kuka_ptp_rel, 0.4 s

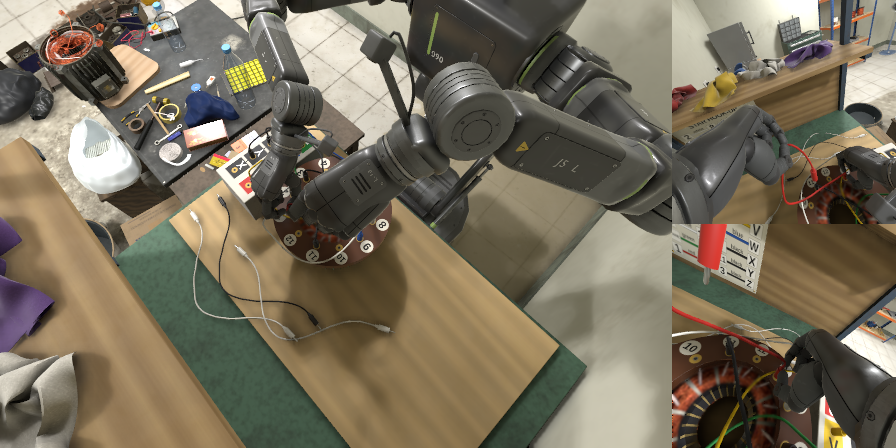R joints 100 24 -91 92 61 -65 80, 583 1 179, 5 27 -96, 100 0 5, 0, tips 18 35 106, 19 57 108, 7 44 69, -10 41 61, -22 40 55. L joints 124 39 -89 84 89 -65 56, 589 125 416, 16 -38 -91, -99 0 -17, 0, tips 18 -40 107, 19 -52 108, 6 -45 63, -10 -43 56, -22 -41 51. Torso joints 260. Base. Camera 687 294 832, -23 -29 -93, -74 67 -2

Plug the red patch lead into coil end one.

R: PTP_REL {A1 0.07, A2 0.13, A3 0.06, A4 0.37, A5 -0.06, A6 -0.17, A7 0.21}
R: GRIP(16.1)
R: SET_thumb({thumb_x -0.2, thumb_y -5.1, thumb_z -0.9})
R: SET_index({index_x -0.3, index_y 4.8, index_z -0.1})
R: SET_middle({middle_x 0.0, middle_y 1.8, middle_z 1.5})
R: SET_little({little_x -0.3, little_y -0.6, little_z 3.9})
L: PTP_REL {A1 0.09, A2 0.13, A3 0.00, A4 0.33, A5 -0.07, A6 -0.04, A7 0.22}
L: GRIP(0.5)
